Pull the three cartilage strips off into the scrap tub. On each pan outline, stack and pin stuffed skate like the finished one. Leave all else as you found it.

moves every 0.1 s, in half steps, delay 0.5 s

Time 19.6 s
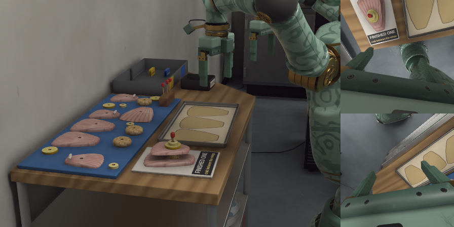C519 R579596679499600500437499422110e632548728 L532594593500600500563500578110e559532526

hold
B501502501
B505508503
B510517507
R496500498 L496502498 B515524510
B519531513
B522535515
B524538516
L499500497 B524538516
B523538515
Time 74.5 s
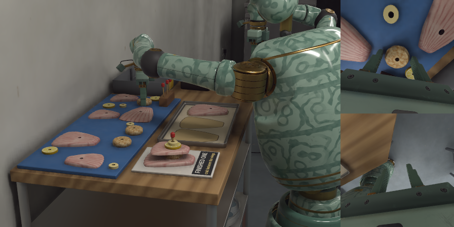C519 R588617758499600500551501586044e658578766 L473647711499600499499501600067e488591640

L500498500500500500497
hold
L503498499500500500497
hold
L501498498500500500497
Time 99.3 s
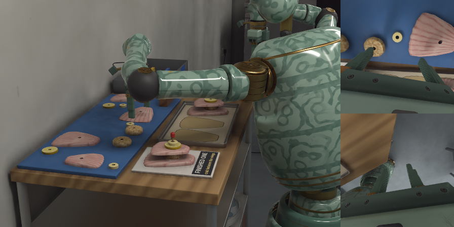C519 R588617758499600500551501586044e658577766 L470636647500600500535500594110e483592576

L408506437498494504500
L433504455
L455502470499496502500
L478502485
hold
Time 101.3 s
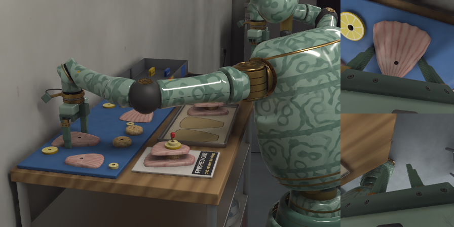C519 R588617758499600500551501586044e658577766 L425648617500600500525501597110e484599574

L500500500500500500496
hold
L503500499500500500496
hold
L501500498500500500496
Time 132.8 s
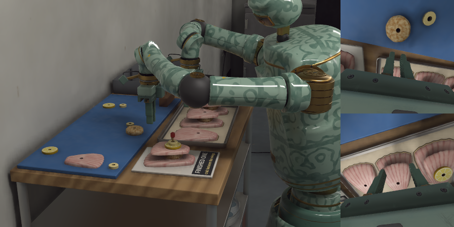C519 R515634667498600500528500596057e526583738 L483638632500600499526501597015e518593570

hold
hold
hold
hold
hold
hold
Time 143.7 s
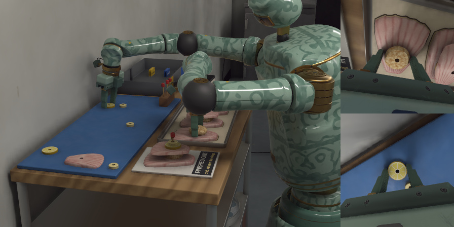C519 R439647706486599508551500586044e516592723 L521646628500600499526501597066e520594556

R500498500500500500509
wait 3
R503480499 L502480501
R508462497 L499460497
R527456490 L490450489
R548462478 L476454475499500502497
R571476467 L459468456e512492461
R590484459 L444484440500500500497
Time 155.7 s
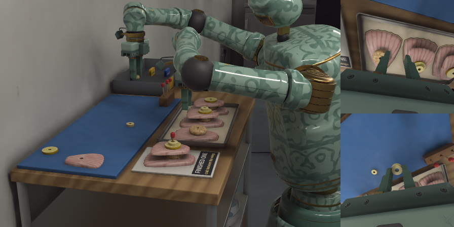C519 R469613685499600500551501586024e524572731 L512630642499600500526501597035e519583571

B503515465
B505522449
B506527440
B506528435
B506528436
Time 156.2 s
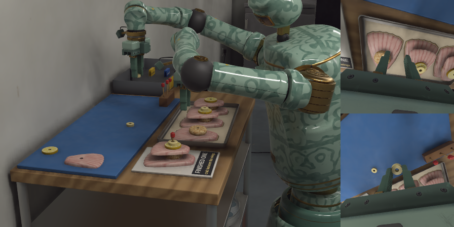C519 R470613686499600499551501586024e525572730 L511630642499600499526501596035e519583570

R502498501 B505524444
B504519457
B502511475
B501505488
B499506485
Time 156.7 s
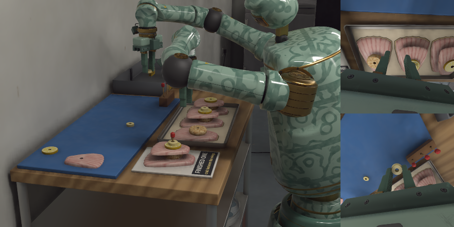C519 R480613703499600500568501574024e541572736 L512630652499600500545501589035e506583579

B498514469
B498522451
B498527439
B497528436
B497527437
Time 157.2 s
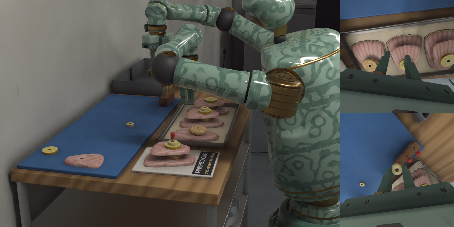C519 R488613712499600500576501565024e554572738 L514630658499600500555501583035e499583587

B497524444
B498519457
B499512474
hold
hold
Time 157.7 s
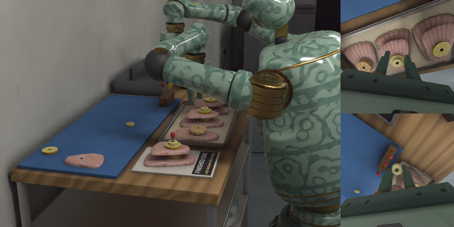C519 R507613724499600500587501549024e575572736 L521630665499600500570501571035e493583598

hold
hold
hold
R510506483500498500500 L487500485500496500540
R521514466 L471502468500492500540
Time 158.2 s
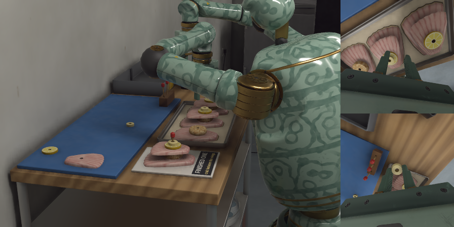C519 R518613729499600500592501539024e590572733 L526630669499600500578501563035e490583607

R532524442500496500500 L450504446500486500539
R541530422500494500500 L433506431500482500500
R550538409500492500500 L419506418500478500500e457512400
R554542399498490499500 L413508408500476500500e462514389
R552540405499490497500 L408508404497474501500e471514384
R544534417499492497500 L409508406497476501500
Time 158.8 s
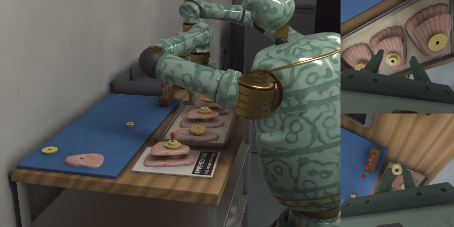C519 R520614725499600500591501540024e591573734 L523630666499600500576501565075e488583603

R534526437 L409508406497476501500
R522516457498498499500 L408508405498474499500
R512508479498498499500 L409508406500474500500
L409508406499476502500
L409508406497476501500e517520413
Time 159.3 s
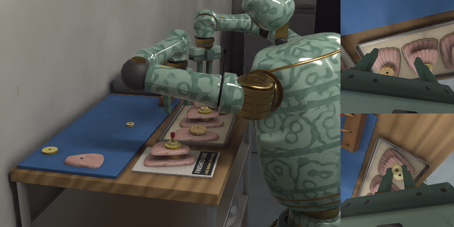C519 R532624702499600501588501547024e594579737 L502632645499600500562500579088e478585577

L409508406497476501500e520524421
L409510406499474502500e522518431
L409508406499474502500
L408508404500476500500
L411506407500476500500
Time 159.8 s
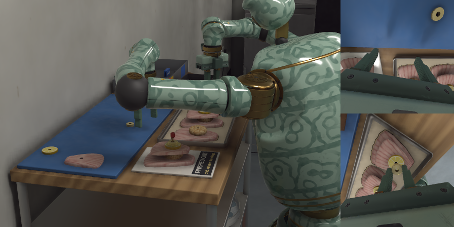C519 R537629693499600500587500549024e593582737 L478635620499600500542500591088e478589548

L418506415497478501500
L429506426497480501500
L444504445499486502500
L464502463499490502500
L483500481
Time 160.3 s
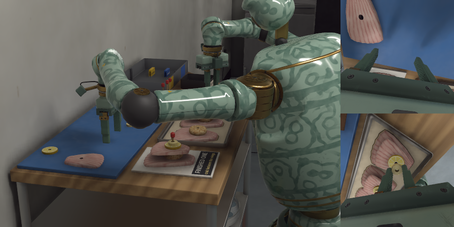C519 R537629693500600500587500549024e593582737 L454637595500600500520500598088e484593530

hold
hold
hold
hold
R500516496 L499520502
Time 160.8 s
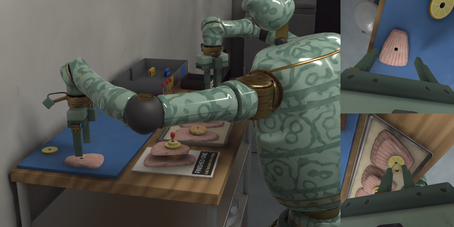C519 R537629693500600500587500549024e593582737 L437639577500600499505501600088e486595526

R498532495502500501500 L498538504502500501500
R497538496 L499544502
R499530497 L500536500
R504516497 L503520499
hold
R500500500
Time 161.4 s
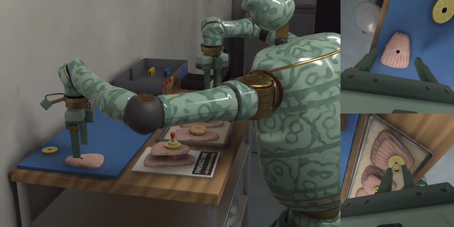C519 R537630692500600500587500549024e593583737 L436640577500600499504501600088e486595526

hold
hold
hold
R502498501499500502511 L500500500500500500497
hold
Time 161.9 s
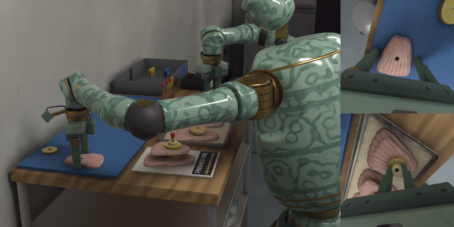C519 R536636692499600501587500549024e592586738 L436648577500600499504501600088e486598525

R501500498500500500500 L500500500500500500497
R501500498
L501500498500500500497
hold
L503500499500500500497
hold
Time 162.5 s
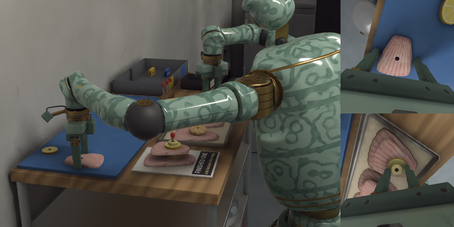C519 R536636692499600500587501549035e592587738 L436648577500600499504501600085e486598525

L502500501500500500497
hold
L500500500500500500497
hold
hold
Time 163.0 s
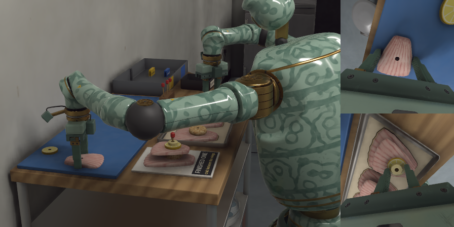C519 R536636692499600500587501549035e592587738 L436648577500600499504501600077e486598525

L501500498500500500497
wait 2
R500478500 L502480501
R495460502 L505460503500504500500
R478452514500504500500 L521454512500522500500
R457456526500508500497 L537464520500540500500
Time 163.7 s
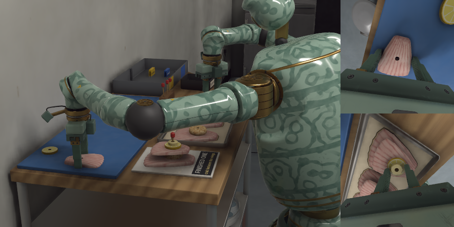C519 R536636692499600500587501549035e592587738 L436648577500600499504501600074e486598525

R430464540500512500500 L550476530500556500500
R412472551500516500497 L559484534500566500500
R401476559500520500500 L564488539500570500500
R395474563502520501497 L565490540500572500500
R401474559502518501500 L565490540501572498500
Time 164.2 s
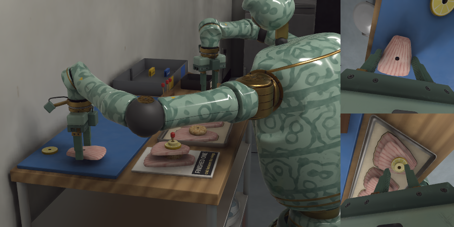C519 R533629694499600500588501548035e591583737 L439641579500600499514501599073e486596525

R413478552501516503500 L566490538501572498500
R435484540501512503500 L566488538500574500500
R459490527501508503500 L566488538500572500500
R478494514 L567488541501572498500
R493498506502502501500 L565490540501572498500
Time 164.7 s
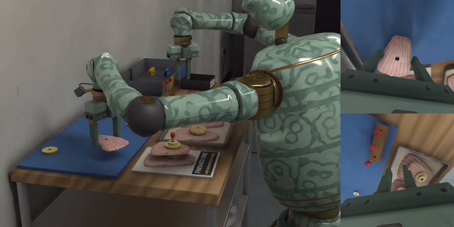C519 R509621709500600500594500533026e579577729 L454637588499600499569501573073e487596524

R500498500 L564490537498570499500
L564488537500570500500
L565488540500572500500
L566490538500570500500
L564490537500570500500
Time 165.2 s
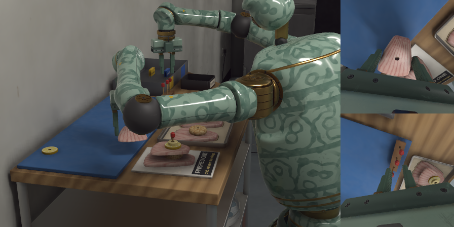C519 R496618717500600499597500526026e568575719 L472635599499600500599501513073e484596528

L564490537499570497500
L565488540499572497500
L565488540500572500500
L564488537502572501500
L564488537500570500500e493484565
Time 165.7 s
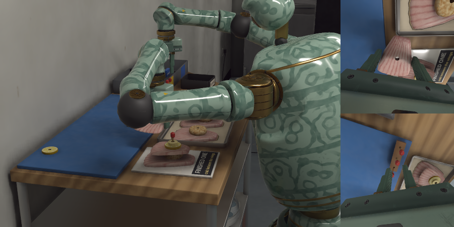C519 R496618717500600500597500525026e567575719 L489632609498600500586501450073e480596539

L566490538500570500500e496480569
L564490539500570500500e499488572
L557498534501562498500e502494565
L548506529501552498500e505500555
L530520516500532500500
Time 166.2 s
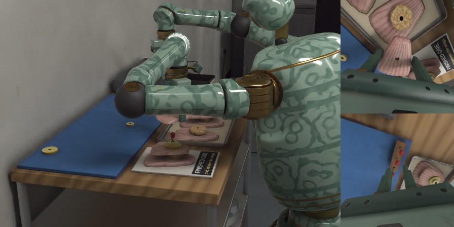C519 R496618717500600500597500525026e567575719 L506630620499600500537501407073e476595555

L514530507500514500500
L504522502
hold
hold
hold
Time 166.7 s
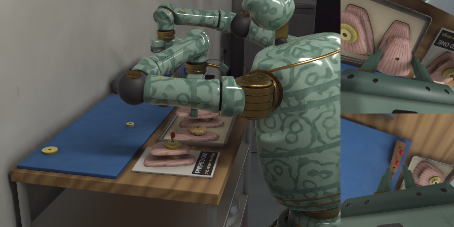C519 R496618717500600500597500525026e567575719 L520630629499600500481500402073e477592573

R500512500 L501510498
R500526500502500501500 L501520498
R500540500 L499530497
R500544500 L499532497
R500536500 L501528498
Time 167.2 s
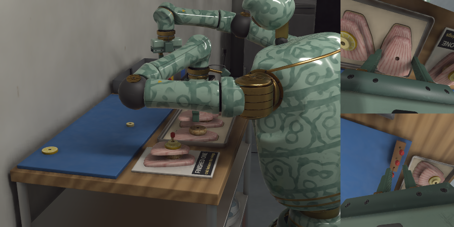C519 R496618717500600500597500525026e567575719 L521633629499600500478500402073e477596575

R502524501 L502520501
R502512501 L502510501
hold
L501498498
hold
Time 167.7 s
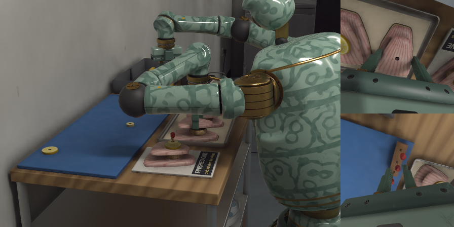C519 R496627717500600501597500525026e568579721 L521640629499600500479500402073e477601574

R501498498499500502496 L501498498502500501511
hold
R503498499500500500496
hold
R501498498500500500496
hold
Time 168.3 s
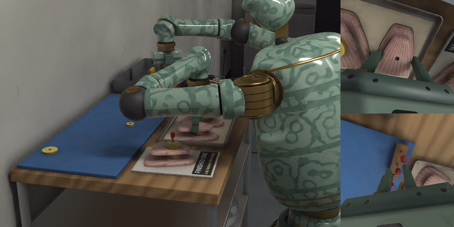C519 R496629717499600501597500525026e568581721 L521642629499600500479500402073e477604574

R500498500500500500496
hold
R503498499500500500497
hold
R500498500500500500497
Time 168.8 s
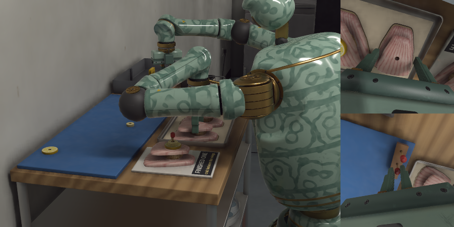C519 R496629717499600500597501525015e568581722 L521642629499600501479500402084e477604574

R500500500500500500497
hold
hold
hold
hold
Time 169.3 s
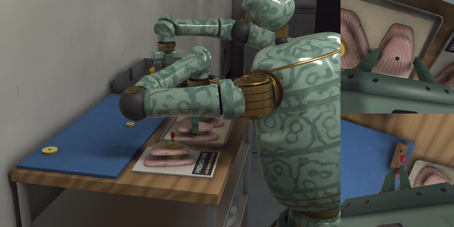C519 R496629717499600500597501525012e568581722 L521642629499600501479500402084e477604574

R501482498 L503480499
R501462498 L499460497
R503440499 L482456491e496472485
R504432495 L460466486500498500496
R513442482 L432484481499496502500
R528458464 L410496475500494504496
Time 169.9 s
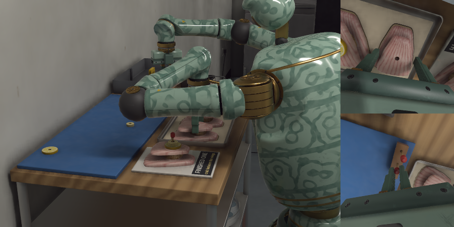C519 R496629717499600500597501525012e568581722 L521642629499600501479500402084e477604574

R546476449 L393504469500494504500e504508418
R558490434 L379506465502494505496e508510418
R569496420 L371506464501494507500e510516427
R575498412 L371506464499492506496e510522447
R578496406 L371506464499492506500
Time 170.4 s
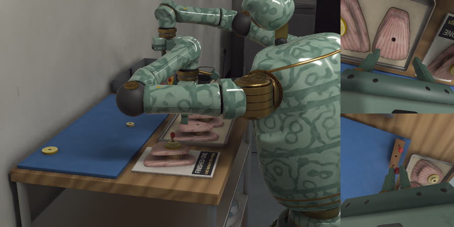C519 R498615714499600500597501525012e569573719 L510634626498600501480500402076e476598567

R576496399 L369506463501492507496
R567496395 L369504463501494507500
R556496391 L369506463501494507496
R540494397 L369506463500492509500
R527494409 L371506464498492508497
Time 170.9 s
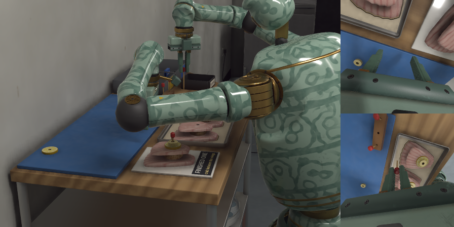C519 R514612695498600501597501525012e577571726 L478635617495600501487500401068e478602548

R517496431 L370504465499492506500
R509498453 L372506466501492507500
R504498478 L383506467500494509500
R502498492500500500500 L399506470498494508500
L423502479
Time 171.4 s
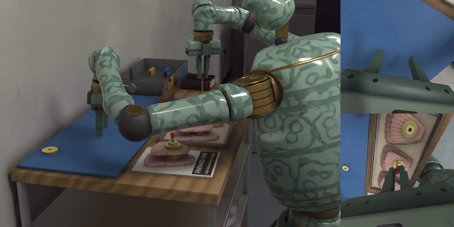C519 R527611668499600501597501525012e574572723 L443637607490599501493500400057e479607545

L449502487
L472500493500498504500
hold
L500500500499500497500
hold
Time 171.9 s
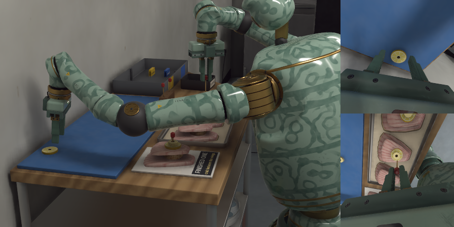C519 R529611659499600501597501525012e568571718 L413638598487599500499499400057e477609558

hold
hold
hold
L501500498500490500500
R502498501 L499500497500478500500
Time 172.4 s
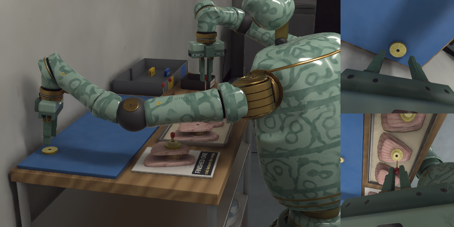C519 R529611659499600500597501525012e568571718 L410639597486599499499499400057e477607562

L499498497502466501500
L499496497502456501500
L497496496499450502500
L496496498499452502500
L499498497499464502500
L501498498499476502500
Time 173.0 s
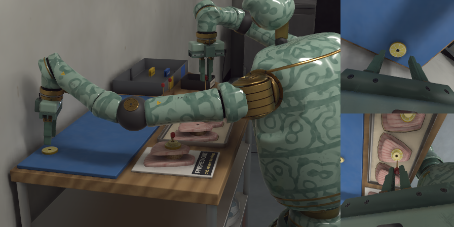C519 R529611660499600500597501525012e568571718 L409639597486599498507499400057e477607562

L501498498500488500500
L500498500500496500500
hold
hold
R500510500503500499500 L503504499
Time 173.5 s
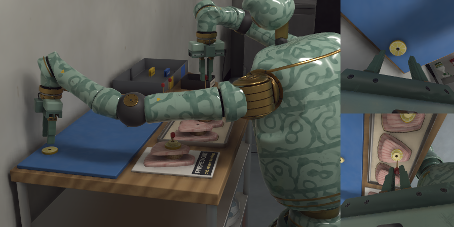C519 R529611660499600500597501525012e568571718 L409638596486599493545500411057e476605565

R498520504504500500500 L503508499
R496530503504500500500 L501514498
R499538502503500499500 L500518500
R500544500 L502522501
R503546499 L502522501
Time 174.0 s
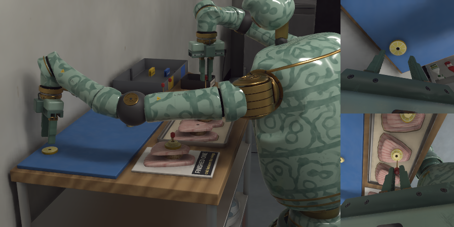C519 R529611660499600500597501525012e568571718 L409638596487599492550500413057e476604566

R503546499 L501518498
R501548498 L501516498498500499500
R501542498 L503512499
R500534500 L502508501
R503518499
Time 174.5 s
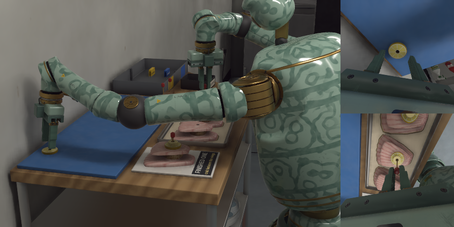C519 R528619660500600503597499525012e567575718 L409643596487599492550500413057e477607565

hold
hold
hold
R500500500500500500512 L500498500499500502497
hold
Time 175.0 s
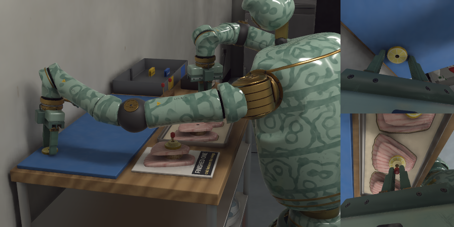C519 R528631660500600503597499525012e565583720 L409647596487599491550499413057e477609565

L501500498500500500497
hold
L503498499502500501497
hold
L502498501500498500497
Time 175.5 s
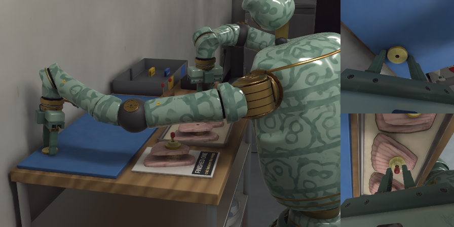C519 R528632660500600503597499525024e565583720 L409647596486599491550499413054e477609565

hold
R502498501 L500498500500500500497
hold
L501498498
hold
